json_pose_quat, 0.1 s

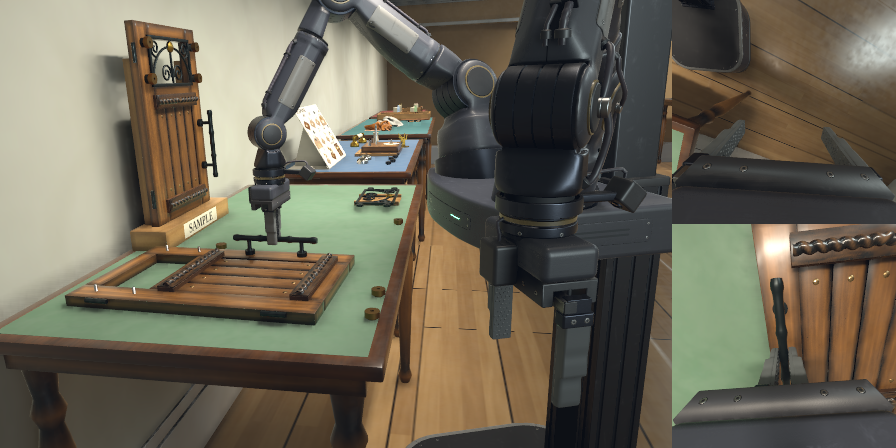R 494 -178 61, 0 0 -100, 40 92 0, 13. L 283 521 133, 0 0 -100, 0 100 0, 110. Base. Camera 517 934 385, -14 -96 -26, -99 15 -4
{"right": {"position": [0.494, -0.178, 0.061], "rotation": [0.002, 0.202, 0.979, 0.002], "gripper": 0.013}, "left": {"position": [0.283, 0.521, 0.133], "rotation": [0.001, 0.000, -1.000, 0.000], "gripper": 0.110}, "base": [0.000, 0.000, 0.000]}

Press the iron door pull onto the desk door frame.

{"right": {"position": [0.494, -0.177, 0.064], "rotation": [0.000, 0.201, 0.980, 0.003], "gripper": 0.000}, "left": {"rotation": [0.000, 0.000, -1.000, 0.000]}}
